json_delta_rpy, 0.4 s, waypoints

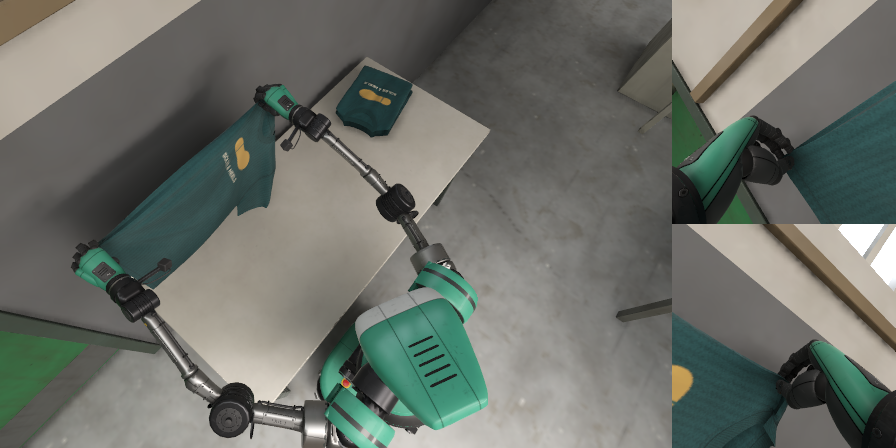R 798 -307 1357, 79 1 -61, 61 1 79, 0, tips 15 45 122, 19 59 125, 5 58 125, -12 53 122, -28 55 109. L 798 307 1355, 79 1 -62, -62 0 -79, 1, tips 18 -43 123, 25 -59 126, 4 -59 126, -13 -52 122, -28 -54 109. Base. Camera 128 169 2248, 24 -31 -92, -78 -62 0

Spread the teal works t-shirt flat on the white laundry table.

{"right": {"position": {"x": -1.6, "y": -0.4, "z": 1.1}, "rotation": {"roll": 0.0, "pitch": -0.1, "yaw": 0.0}, "thumb": {"thumb_x": 4.0, "thumb_y": 25.0, "thumb_z": -12.9}, "index": {"index_x": 0.5, "index_y": -18.5, "index_z": -7.7}, "middle": {"middle_x": 0.1, "middle_y": -9.1, "middle_z": -4.4}, "ring": {"ring_x": 0.1, "ring_y": 0.3, "ring_z": -0.2}, "little": {"little_x": 0.1, "little_y": 0.0, "little_z": 0.0}}, "left": {"position": {"x": -1.5, "y": 0.1, "z": 1.1}, "rotation": {"roll": 0.0, "pitch": -0.1, "yaw": 0.0}, "grip": 0.00, "thumb": {"thumb_x": 1.0, "thumb_y": -27.3, "thumb_z": -14.4}, "index": {"index_x": -4.6, "index_y": 19.8, "index_z": -8.4}, "middle": {"middle_x": -0.3, "middle_y": 10.7, "middle_z": -5.2}, "ring": {"ring_x": 0.1, "ring_y": -0.6, "ring_z": -0.3}, "little": {"little_x": 0.1, "little_y": 0.0, "little_z": 0.0}}, "base": {"forward": 41.1, "left": 0.0, "turn_left": 0.0}}
